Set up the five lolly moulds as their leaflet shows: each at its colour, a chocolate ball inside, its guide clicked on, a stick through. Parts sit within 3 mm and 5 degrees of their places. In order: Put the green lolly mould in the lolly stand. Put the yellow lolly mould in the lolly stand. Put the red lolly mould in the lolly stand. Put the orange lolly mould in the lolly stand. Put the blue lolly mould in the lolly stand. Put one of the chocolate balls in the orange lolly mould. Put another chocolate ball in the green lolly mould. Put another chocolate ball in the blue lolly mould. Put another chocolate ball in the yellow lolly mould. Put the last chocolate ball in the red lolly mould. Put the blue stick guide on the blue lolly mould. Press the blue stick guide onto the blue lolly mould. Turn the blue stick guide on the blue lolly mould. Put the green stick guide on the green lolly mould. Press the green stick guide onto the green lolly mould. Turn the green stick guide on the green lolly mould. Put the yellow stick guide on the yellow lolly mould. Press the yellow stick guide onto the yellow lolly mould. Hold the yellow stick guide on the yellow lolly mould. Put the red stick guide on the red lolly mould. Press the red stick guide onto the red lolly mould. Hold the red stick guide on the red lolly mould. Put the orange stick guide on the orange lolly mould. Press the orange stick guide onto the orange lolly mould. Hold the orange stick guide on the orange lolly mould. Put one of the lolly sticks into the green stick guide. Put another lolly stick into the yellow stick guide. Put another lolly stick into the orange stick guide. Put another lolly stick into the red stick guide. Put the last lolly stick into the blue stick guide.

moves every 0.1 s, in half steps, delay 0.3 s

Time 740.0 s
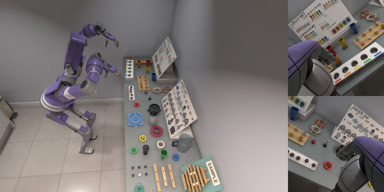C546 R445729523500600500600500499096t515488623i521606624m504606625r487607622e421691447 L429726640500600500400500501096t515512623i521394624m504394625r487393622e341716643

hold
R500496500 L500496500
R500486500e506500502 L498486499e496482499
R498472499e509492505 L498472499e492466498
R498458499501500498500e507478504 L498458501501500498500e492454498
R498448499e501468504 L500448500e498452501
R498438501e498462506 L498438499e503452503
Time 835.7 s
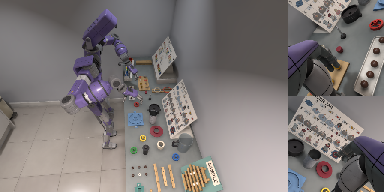C546 R490719447500600500600500509096t515488623i521606624m504606625r487607622e402693413 L485774570500600501414500552056t515489625i524418626m507418626r490460566e436717653

L495520395500482500500
L494526401500482500500
L493534415500484500500
L495538435500486500500
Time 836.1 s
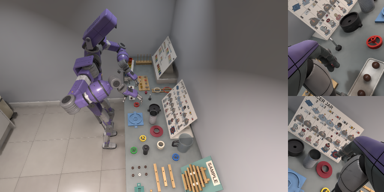C546 R490719447500600500600500509096t515488623i521606624m504606625r487607622e402693413 L486775548500600500408500540056t515489625i524418626m507418626r490460566e452731633

L496540459500490500500e501526454
L498536476498492498500e497516474
L501520492
L498508498
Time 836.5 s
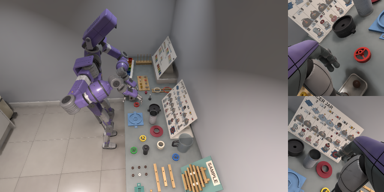C546 R490719447500600500600500509096t515488623i521606624m504606625r487607622e402693413 L485781531499600501404499529056t515489625i524418626m507418626r490460566e457742614

hold
L500500500
Lt500498500i500503500m500504500
Lt500492500i500508500m500509500
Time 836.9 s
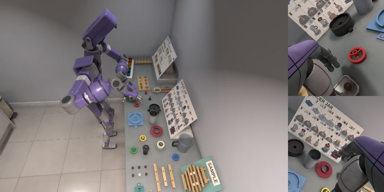C546 R490719447500600500600500509096t515488623i521606624m504606625r487607622e402693413 L484786528500600500403500525056t515489625i524418626m507418626r490460566e456744610

Lt500489500i500512500m500512499
Lt500489500i500506500m500506500
Lt500496500i500506500m500505500
Lt500496500i500503500
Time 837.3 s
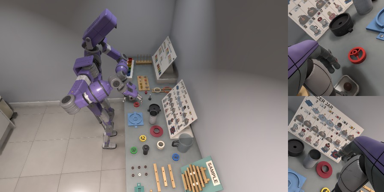C546 R490719447500600500600500509096t515488623i521606624m504606625r487607622e402693413 L484786528500600500403500526045t515484625i524423626m507424626r490460566e456744610

Lt500496499i499504499m499504499
Lt500498500i500501500m500501500
hold
Lm500499500
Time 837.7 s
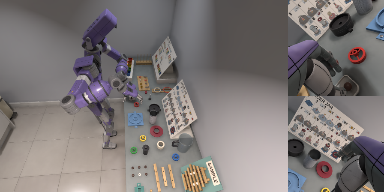C546 R490719447500600500600500509096t515488623i521606624m504606625r487607622e402693413 L484786528500600500403500526030t515477625i524431626m507431626r490460566e456744610

L500502500
L500516500
L500532500
L500540500
L500540500
L500532500
